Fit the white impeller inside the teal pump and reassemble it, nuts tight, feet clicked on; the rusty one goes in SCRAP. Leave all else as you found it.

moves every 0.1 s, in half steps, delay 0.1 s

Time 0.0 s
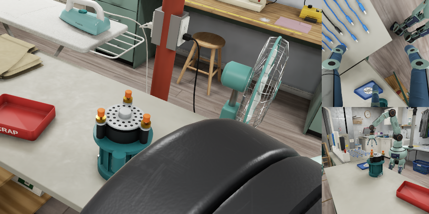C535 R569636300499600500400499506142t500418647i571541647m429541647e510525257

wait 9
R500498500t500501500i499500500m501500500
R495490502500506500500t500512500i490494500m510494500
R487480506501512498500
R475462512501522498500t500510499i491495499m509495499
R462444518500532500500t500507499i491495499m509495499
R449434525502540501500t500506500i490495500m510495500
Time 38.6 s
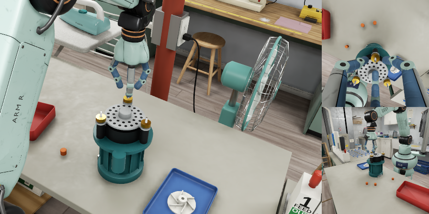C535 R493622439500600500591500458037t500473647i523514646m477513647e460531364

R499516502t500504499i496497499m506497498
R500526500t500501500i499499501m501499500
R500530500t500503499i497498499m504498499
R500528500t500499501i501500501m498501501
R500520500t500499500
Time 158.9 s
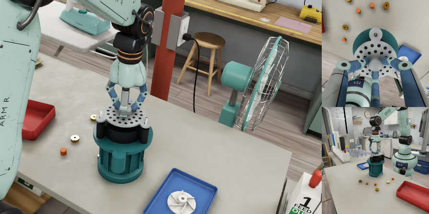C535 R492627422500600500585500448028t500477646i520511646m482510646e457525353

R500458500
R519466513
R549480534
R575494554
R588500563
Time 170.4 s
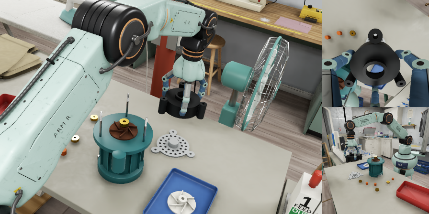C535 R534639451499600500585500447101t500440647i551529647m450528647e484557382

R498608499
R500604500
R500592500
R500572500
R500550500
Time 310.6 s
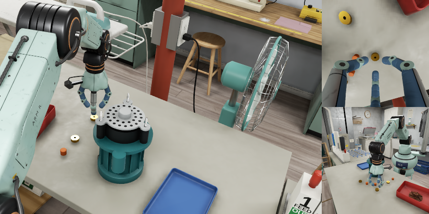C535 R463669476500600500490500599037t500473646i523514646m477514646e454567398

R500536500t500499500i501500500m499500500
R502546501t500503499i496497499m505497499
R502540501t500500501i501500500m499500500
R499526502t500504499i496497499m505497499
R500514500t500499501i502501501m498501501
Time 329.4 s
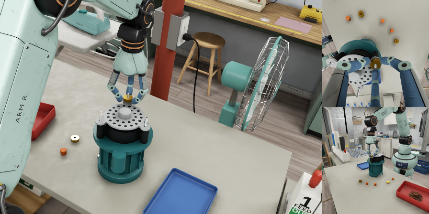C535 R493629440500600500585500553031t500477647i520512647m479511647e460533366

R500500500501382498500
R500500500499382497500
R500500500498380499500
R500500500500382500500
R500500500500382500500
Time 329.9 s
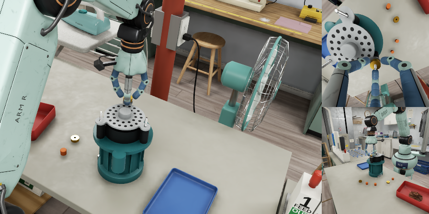C535 R493629439500600500500500600030t500477647i520512647m480511647e460533366

R500500500499380497500
R500500500499382497500
R500500500500382500500
R500500500500382500500
R500500500500382500500
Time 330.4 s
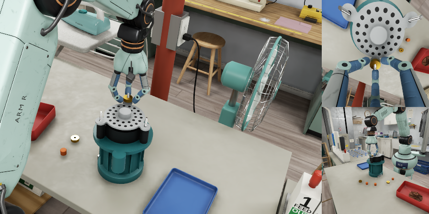C535 R493629439500600500406500535030t500477647i520512647m480511647e460533366

R500500500499382497500
R500500500499380497500
R500500500500380500500
R500500500500390500500
R500500500500430500500
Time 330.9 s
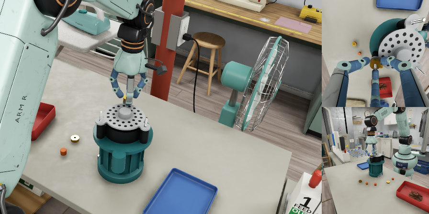C535 R493629439500600500426500432030t500477647i520512647m480511647e461533366

R500500500500474500500
R500500500
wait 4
R500502500
hold
hold
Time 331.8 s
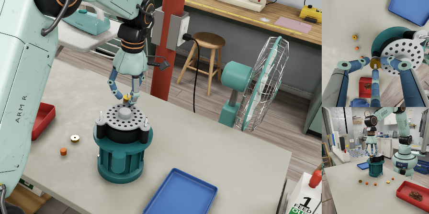C535 R493629440500600500442500419030t500477647i520512647m480511647e461533366

hold
R500500500500502500500t500505500i495497500m505497500
R500500500500504500500
R500500500500508500500t500505500i494497499m506497499
R500500500500520500500t500501500i498499499m503499499
R500500500500558500500t500505497i493496496m507495496
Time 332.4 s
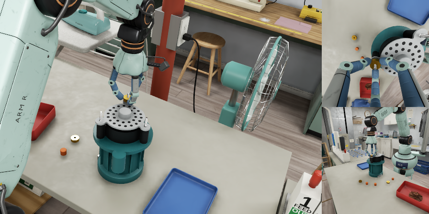C535 R493630439500600500440500420023t500480647i517510648m483510648e461533366

R500500500500596500500t500509495i488493493m512492493
R500500500500614500500t500512494i485492492m514490491
R500500500500620500500t500511495m514490492
R501498498502620501500
R501498498502622501500m513490493
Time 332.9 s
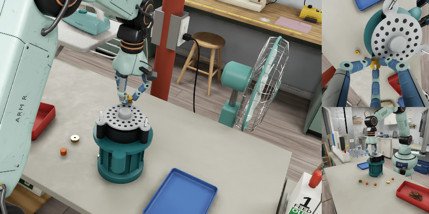C535 R493630440500600500400500492020t500481646i515509646m485510646e460533366

R501498498499620502500i487493494
R500498500499618502500
R501500498499620502500
R501500498502620501500
R501500498500620500500
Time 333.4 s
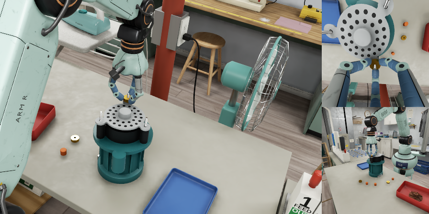C535 R493630440500600500449500586020t500481646i515509646m484510647e461533366

R501498498499620502500i488491493m513489492
R501500498499620502500
R499500497500620500500
R499500497500620500500
R499500497502622501500
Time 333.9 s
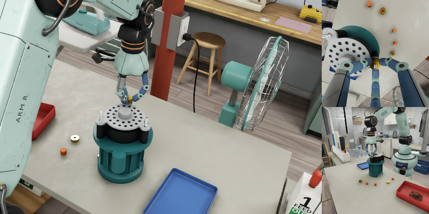C535 R493630440500600500555500583020t500482646i515509647m485510647e461533366

R498500499502620501500
R498500499501620503500
R498500499499618502500
R498500499499620502500
R498500499500620500500
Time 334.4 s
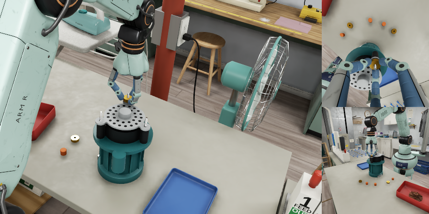C535 R493630439500600500600500498020t500481646i515509647m485509647e461533366

R498500499502622501500
R497500501502622501500
R497500501500620500500
R499500502499618502500
R499500502501610503500m512488493
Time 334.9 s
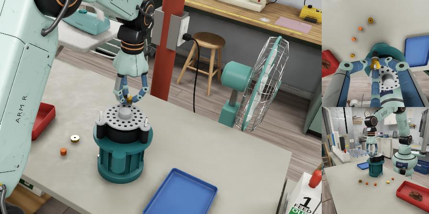C535 R493630439500600500531500405020t500481646i515509647m485509646e460533366

R500500500500572500500
hold
R499500502500504500500
hold
R499500502500498500500t500508496i491494495m509492494
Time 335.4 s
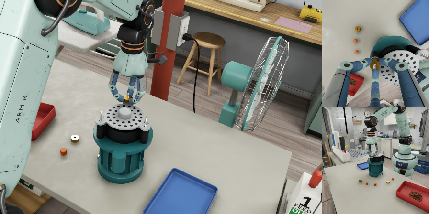C535 R493630439500600500478500402020t500481646i515509646m484509647e461533366

R499500502500486500500t500503499i497498499m503497499
R499500502500468500500t500499500i501500500m499500500
R500500500500434500500t500497500i503501500m497502500
R500500500501400498500t500497500
R500500500501384498500
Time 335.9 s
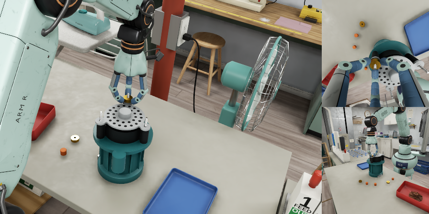C535 R493630439500600500504500400024t500479646i517511647m483509647e461533366

R500500500500380500500i502501500m498501500
R500500500500380500500
R500500500500382500500m499501500
R500500500500382500500
R500500500501380498500
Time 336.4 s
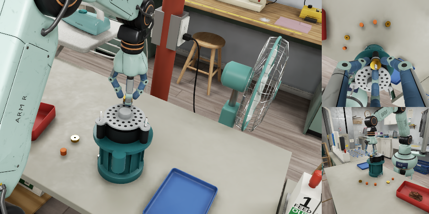C535 R493630439500600500591500458029t500477646i520512647m480511647e461533366

R500500500501382498500
R500500500499380497500
R500500500498382499500
R500500500498380499500
R502500501500382500500
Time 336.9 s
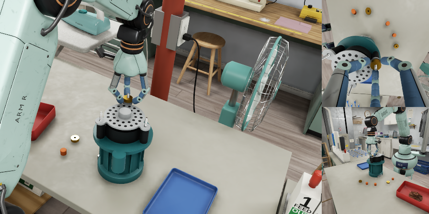C535 R493630439500600500571500571030t500477646i520512647m480511647e460533366

R500500500500382500500
R500500500500380500500
R500500500501380498500
R500500500501382498500
R500500500499382497500
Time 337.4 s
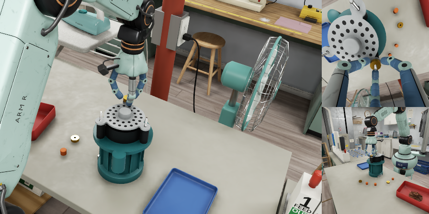C535 R493630439500600501468499595030t500477646i520512647m480511647e461533366

R500500500498380499500
R500500500498382499500
R500500500501382498500
R498500499501382498500
R500500500500382500500
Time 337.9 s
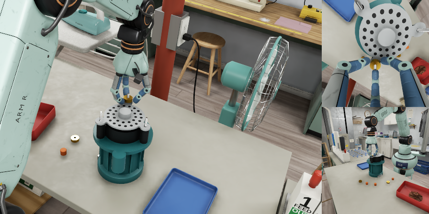C535 R493630439500600500401500514030t500477646i520512647m480511647e461533366

R500500500498380499500
R500500500501382498500
R500500500501390498500
R500500500500430500500
R500500500500474500500
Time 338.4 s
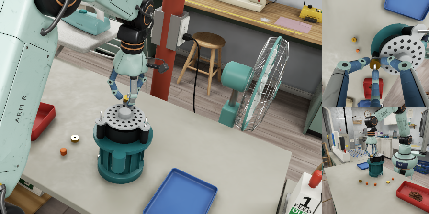C535 R493630439500600500438500422030t500477646i520512647m480511647e460533366

hold
hold
R499500502500504500500t500504500i495497500m505497500
R499500502500506500500
R500500500500508500500t500504500i495497500m505497500
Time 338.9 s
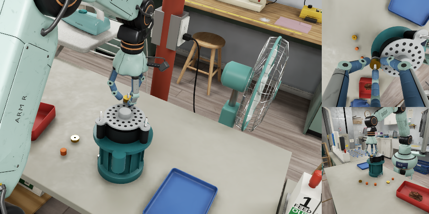C535 R493630440500600500441500419025t500479646i518511647m482510647e460533366

R500500500500518500500t500499500i499499499m505497499
R500500500500558500500t500504498i494497497m505497497
R500500500499598502500t500508496i489494494m510494494
R500500500499614502500t500509496i488494494m510493494
R500500500500618500500t500509496i488494494m510491494
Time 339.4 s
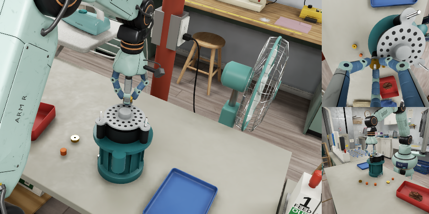C535 R493630439500600500408500460021t500480646i516509646m486510646e460533366

R500500500500620500500t500510496i487493493m511490493
R500500500502620501500t500511496i486493493
R503498499502620501500m512490493
R501498498499618502500i487493494
R500500500499622502500m512489493
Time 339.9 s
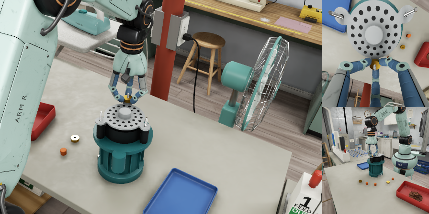C535 R493630440500600500424500565020t500481646i515509646m485510647e460533366

R501500498499620502500
R501500498500620500500
R501500498500620500500
R499500497502622501500
R499500497501622503500
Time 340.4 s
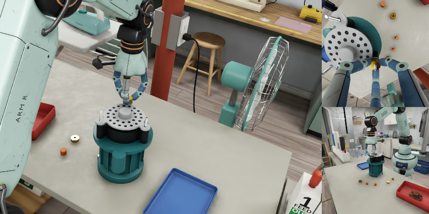C535 R493630440500600500525500597020t500482646i515510646m485510647e460533366

R499500497501620503500
R499500497500620500500t500509496i487491493m512488492
R498500499500620500500
R498500499499620502500
R498500499501620503500
